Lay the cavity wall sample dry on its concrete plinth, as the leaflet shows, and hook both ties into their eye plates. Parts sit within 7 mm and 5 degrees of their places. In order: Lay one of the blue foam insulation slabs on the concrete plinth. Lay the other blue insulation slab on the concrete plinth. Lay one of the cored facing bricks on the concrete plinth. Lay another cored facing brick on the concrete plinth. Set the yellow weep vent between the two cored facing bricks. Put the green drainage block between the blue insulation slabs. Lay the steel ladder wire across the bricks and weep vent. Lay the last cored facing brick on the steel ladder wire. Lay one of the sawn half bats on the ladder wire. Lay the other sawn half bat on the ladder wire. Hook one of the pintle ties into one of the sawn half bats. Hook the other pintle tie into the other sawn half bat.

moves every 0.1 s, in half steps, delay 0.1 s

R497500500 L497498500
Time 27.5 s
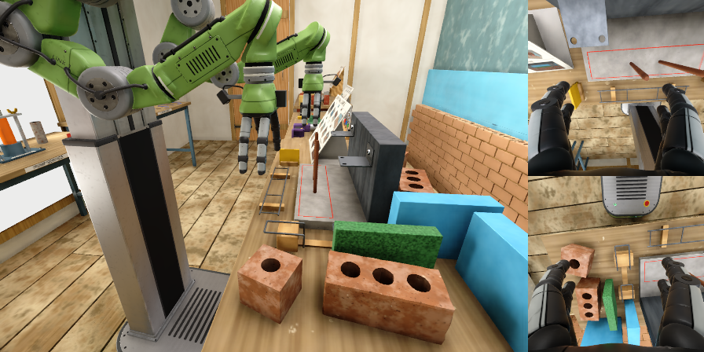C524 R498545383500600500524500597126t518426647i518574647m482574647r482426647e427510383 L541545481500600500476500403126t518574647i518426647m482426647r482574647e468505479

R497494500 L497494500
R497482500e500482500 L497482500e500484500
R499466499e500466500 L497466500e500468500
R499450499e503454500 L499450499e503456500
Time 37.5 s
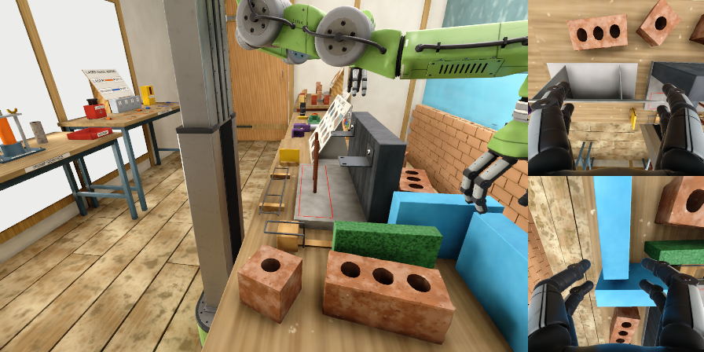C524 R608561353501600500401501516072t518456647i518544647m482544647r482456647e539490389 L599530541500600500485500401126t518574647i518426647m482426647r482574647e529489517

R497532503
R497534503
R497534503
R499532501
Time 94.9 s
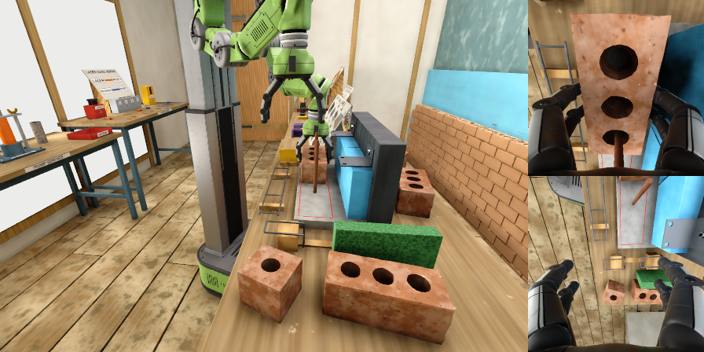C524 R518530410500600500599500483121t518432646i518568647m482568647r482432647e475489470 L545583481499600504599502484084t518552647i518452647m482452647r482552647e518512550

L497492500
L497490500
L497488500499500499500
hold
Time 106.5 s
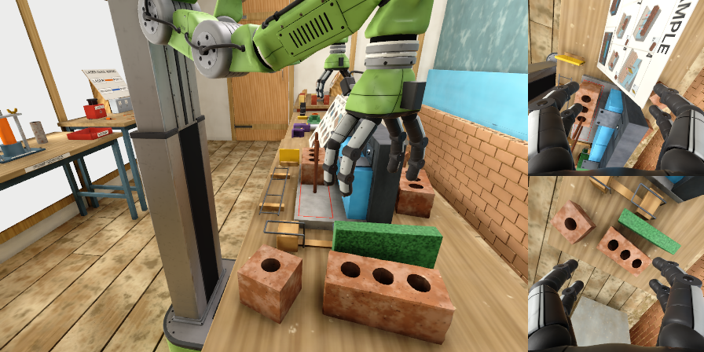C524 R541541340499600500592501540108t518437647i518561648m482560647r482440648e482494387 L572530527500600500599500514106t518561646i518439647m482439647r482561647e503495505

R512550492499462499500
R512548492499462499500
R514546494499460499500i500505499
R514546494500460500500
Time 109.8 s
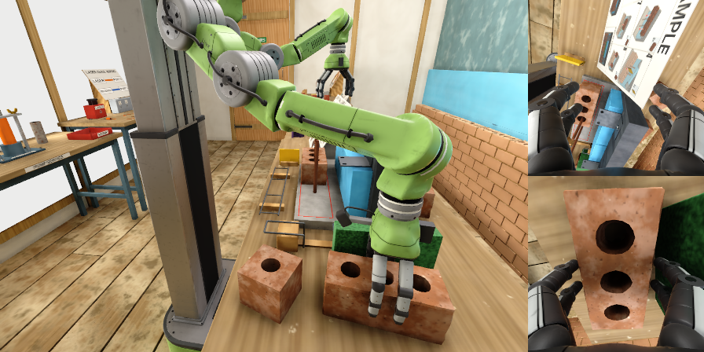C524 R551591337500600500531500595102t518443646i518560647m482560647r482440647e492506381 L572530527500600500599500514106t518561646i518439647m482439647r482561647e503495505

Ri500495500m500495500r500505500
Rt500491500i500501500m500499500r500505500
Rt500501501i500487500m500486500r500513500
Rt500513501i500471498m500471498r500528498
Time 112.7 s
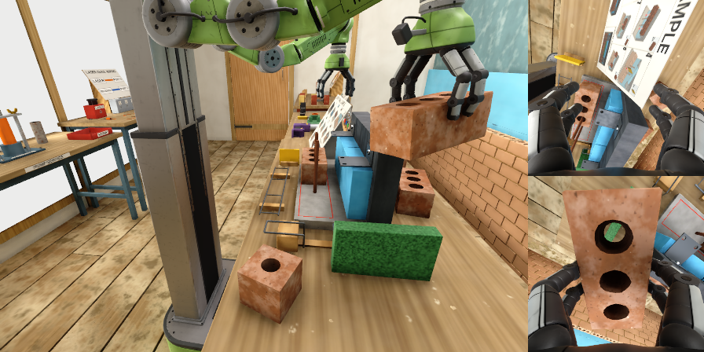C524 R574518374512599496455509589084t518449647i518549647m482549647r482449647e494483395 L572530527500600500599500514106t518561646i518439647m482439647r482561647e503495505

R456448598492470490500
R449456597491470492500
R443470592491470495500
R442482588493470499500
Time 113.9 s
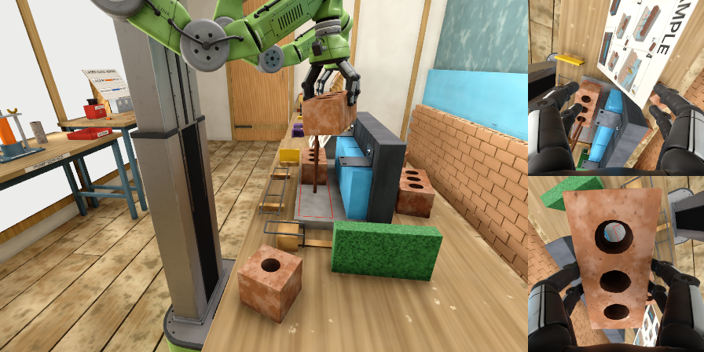C524 R542525423509599496412510547084t518449647i518549647m482549647r482449647e468491402 L572530527500600500599500514106t518561646i518439647m482439647r482561647e503495505

R467528530505486510500
R475518521505490507500
R486502509
R493490505501498501500
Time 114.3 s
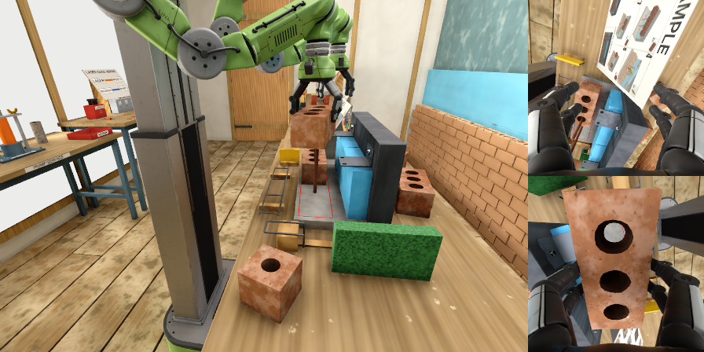C524 R534535430500600499407500536084t518449647i518549647m482549647r482449647e466495401 L572530527500600500599500514106t518561646i518439647m482439647r482561647e503495505

hold
hold
hold
R499500499
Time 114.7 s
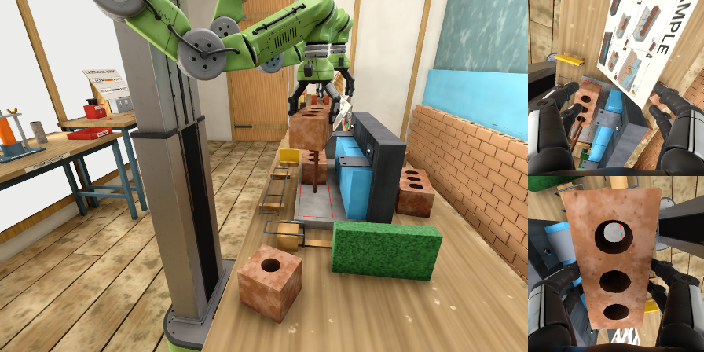C524 R534535430500600500407500536084t518449647i518549647m482549647r482449647e466495401 L572530527500600500599500514106t518561646i518439647m482439647r482561647e503495505

R497514500500502497500
R497528500
R497538500499500499500
R497550500
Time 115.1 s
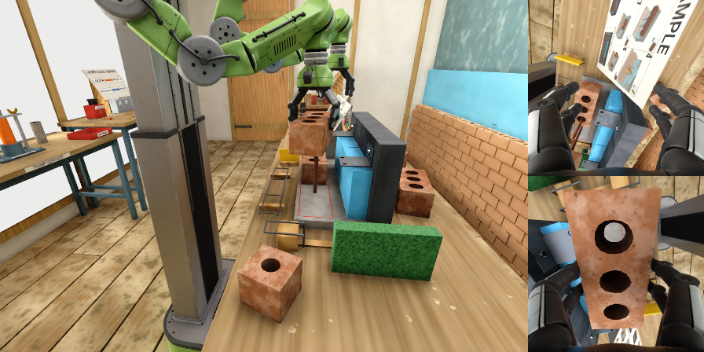C524 R534541430501600499407501537084t518449647i518549647m482549647r482449647e465500401 L572530527500600500599500514106t518561646i518439647m482439647r482561647e503495505

R497560500
R497564500
R496566499
R496566499
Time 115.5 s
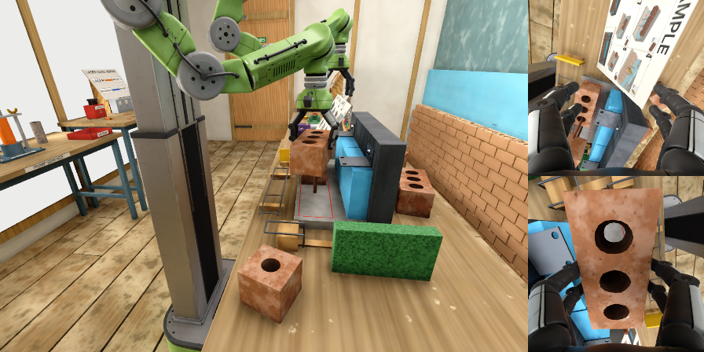C524 R534555430500600499407501537084t518449647i518549647m482549647r482449647e464505401 L572530527500600500599500514106t518561646i518439647m482439647r482561647e503495505

R497562500
R497556500
R497544500
R497528500500496497500
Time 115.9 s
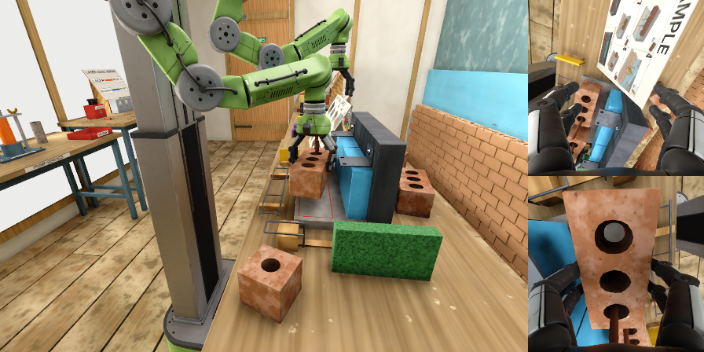C524 R534571430500600499407500537084t518449647i518549647m482549647r482449647e463511400 L572530527500600500599500514106t518561646i518439647m482439647r482561647e503495505

R499512499500492497500
R503506497501486499500
R504506496500482500500
R506506497500480500500
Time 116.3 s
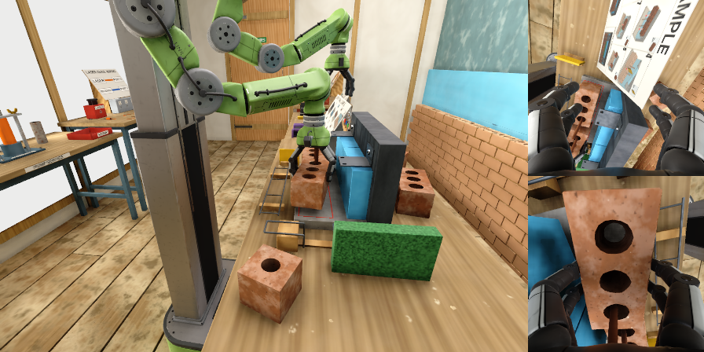C524 R535578430501600499405501531084t518449647i518549647m482549647r482449647e463512400 L572530527500600500599500514106t518561646i518439647m482439647r482561647e503495505

R506502497500482497500
R503500497500486497500
R501494499500490500500
R500490500500494500500
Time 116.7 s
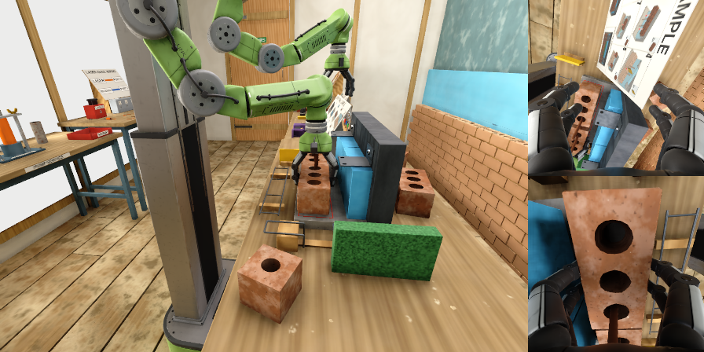C524 R536582429501600499402501518084t518449647i518549647m482549647r482449647e465513401 L572530527500600500599500514106t518561646i518439647m482439647r482561647e503495505

hold
hold
hold
hold
R497488500499500501500
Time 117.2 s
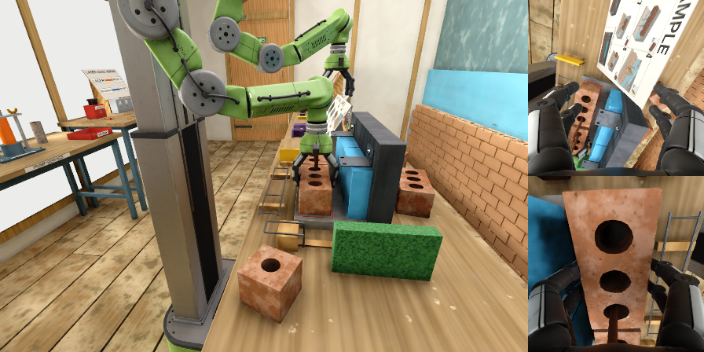C524 R537582429501600499401501516084t518449647i518549647m482549647r482449647e465513401 L572530527500600500599500514106t518561646i518439647m482439647r482561647e503495505

R497490500
R497490500499500501500
hold
hold
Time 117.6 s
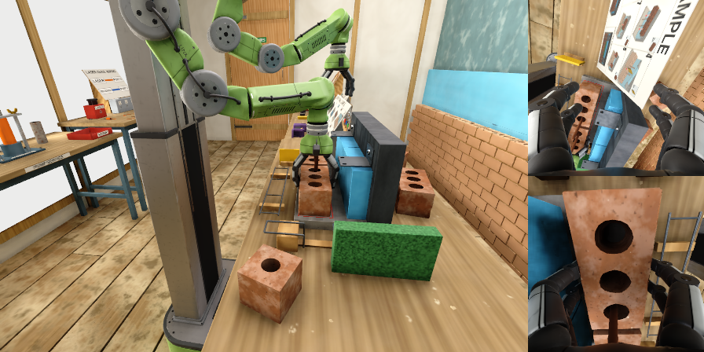C524 R537583429499600499401499516084t518449647i518549647m482549647r482449647e465513401 L572530527500600500599500514106t518561646i518439647m482439647r482561647e503495505

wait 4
R496484499
hold
R497486500
hold
R499498501t500509500i500483499m500483499r500519499
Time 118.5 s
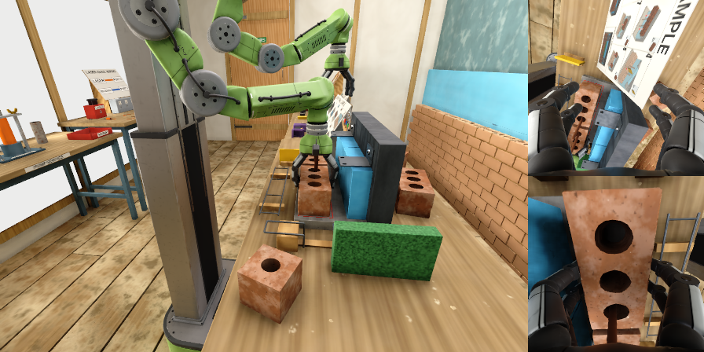C524 R536583429499600498401499516084t518449647i518549647m482549647r482449647e465513401 L572530527500600500599500514106t518561646i518439647m482439647r482561647e503495505

Rt500501500i500500501m500500501r500500501
Rt500499500i500501500m500501500r500499500
Rt500498500i500501500m500501500r500498500
Rt500497500i500501500m500501500r500498500
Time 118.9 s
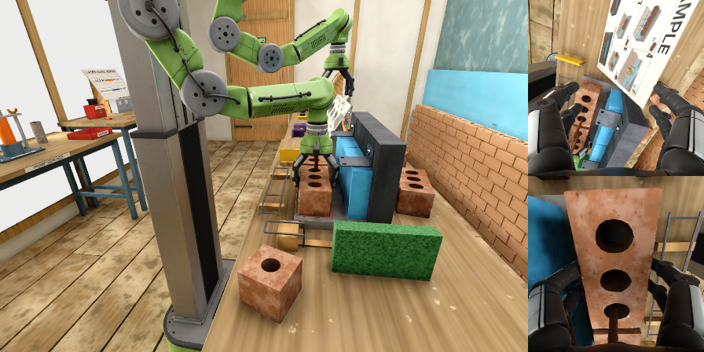C524 R537583430500600499401500516088t518448647i518551648m482552647r482448647e466513401 L572530527500600500599500514106t518561646i518439647m482439647r482561647e503495505

Rt500497500i500501500m500501500r500497500
Rt500492500i500508500m500509500r500492500
Ri500509500
Rt500495499i500507499
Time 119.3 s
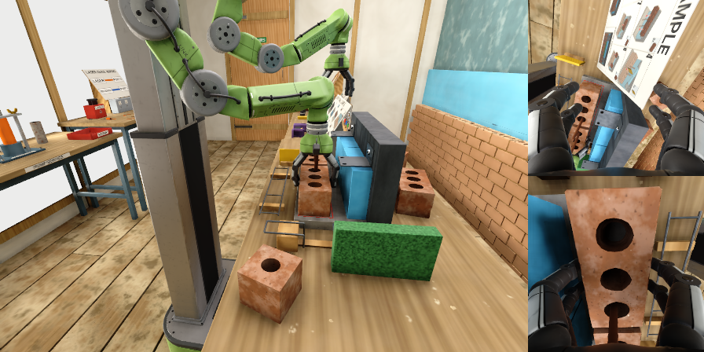C524 R537583430500600498401500516095t518444647i518554647m482554647r482444647e466513401 L572530527500600500599500514106t518561646i518439647m482439647r482561647e503495505

hold
hold
hold
R496494499500498497500
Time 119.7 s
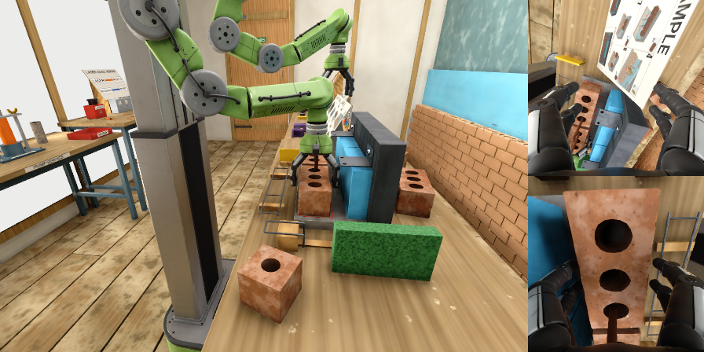C524 R536583430499600498401500516106t518439646i518561647m482561647r482439647e466513401 L572530527500600500599500514106t518561646i518439647m482439647r482561647e503495505

R493488499498498493500
R490478499498500487500
R489472501498500485500
R489470501496500483500
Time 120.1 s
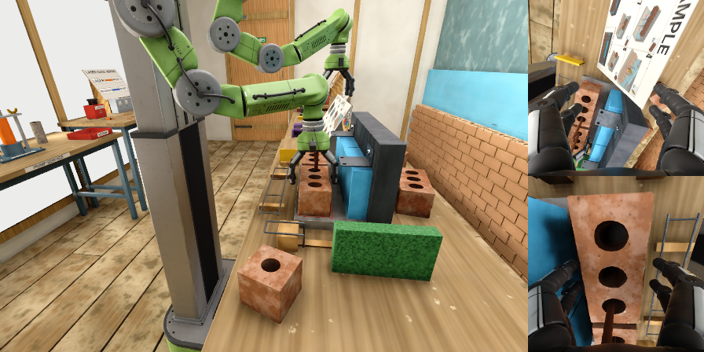C524 R535579430507600497401508515106t518439646i518561647m482561647r482439647e460513399 L572530527500600500599500514106t518561646i518439647m482439647r482561647e503495505

R492474500496500483500
R490478499498500487500
R484480496
R476478494500500497500
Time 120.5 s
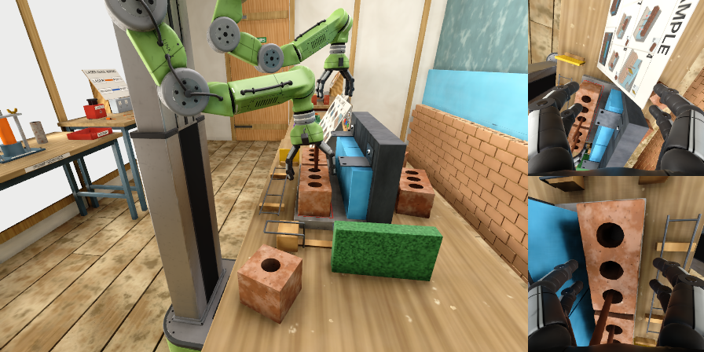C524 R534575429516599495403517515106t518439646i518561647m482561647r482439647e456512396 L572530527500600500599500514106t518561646i518439647m482439647r482561647e503495505

R470476491
R471480493
R483490495
hold
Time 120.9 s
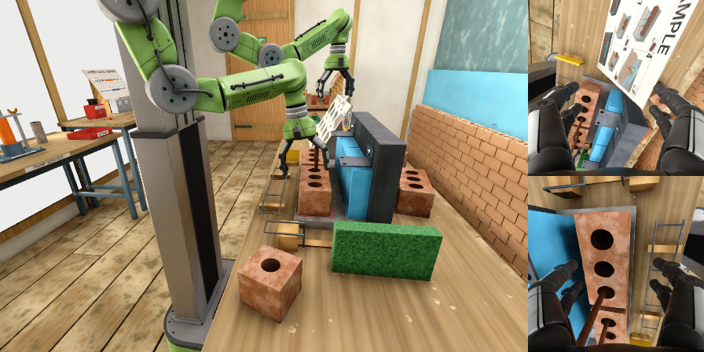C524 R529570428517598496403517515106t518439646i518561647m482561647r482439647e451510393 L572530527500600500599500514106t518561646i518439647m482439647r482561647e503495505

hold
hold
hold
hold
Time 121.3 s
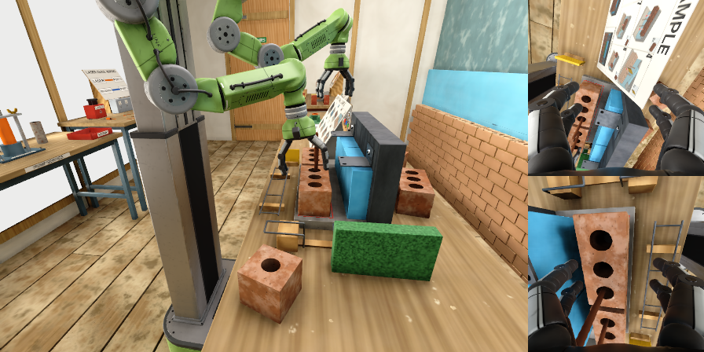C524 R528570428517599495403517515106t518439646i518561647m482561647r482439647e451510393 L572530527500600500599500514106t518561646i518439647m482439647r482561647e503495505

R496480499
R493460496501502501500
R490440493504504504500
R487428488507506507500
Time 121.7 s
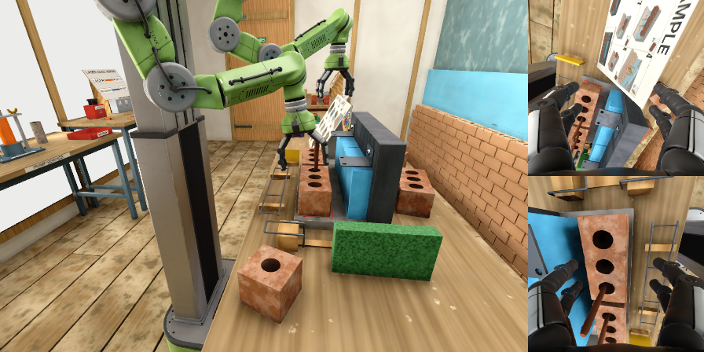C524 R528565428516599496403516516106t518439646i518561647m482561647r482439647e451509393 L572530527500600500599500514106t518561646i518439647m482439647r482561647e503495505

R488414481509510511500
R493410472512512514500
R506416467512510514500
R518430462509508514500
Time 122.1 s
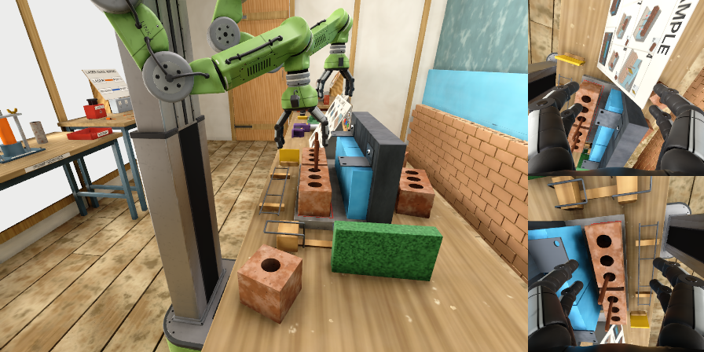C524 R526545422508600504403506524106t518439646i518561647m482561647r482439647e451503396 L572530527500600500599500514106t518561646i518439647m482439647r482561647e503495505

R539444454506506511500
R557454446506506511500
R572462439505504510500
R582470434503500508500
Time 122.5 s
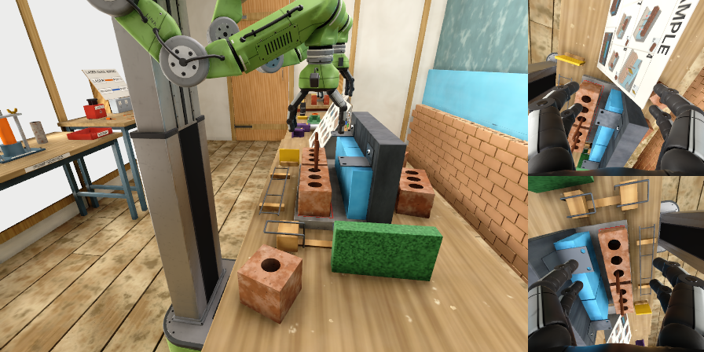C524 R535536414500600509404498528106t518439646i518561647m482561647r482439647e460498400 L572530527500600500599500514106t518561646i518439647m482439647r482561647e503495505

R586476429503498506500
R584480425502498504500
R578484420501496501500
R570486412501492501500
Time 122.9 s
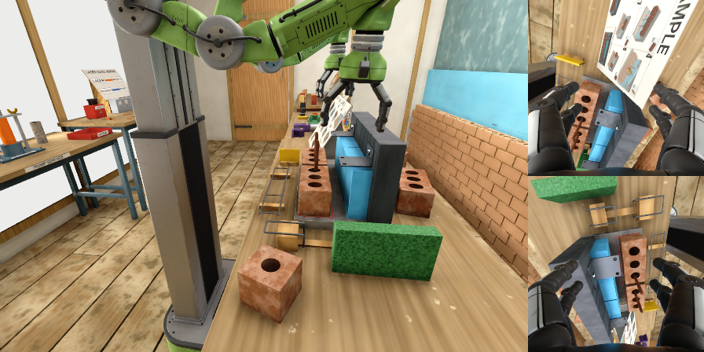C524 R555531397494599512404491526106t518439646i518561647m482561647r482439647e485488398 L572530527500600500599500514106t518561646i518439647m482439647r482561647e503495505

R554486405503490500500
R537484403503490500500
R514486404501490499500
R494488403500488497500
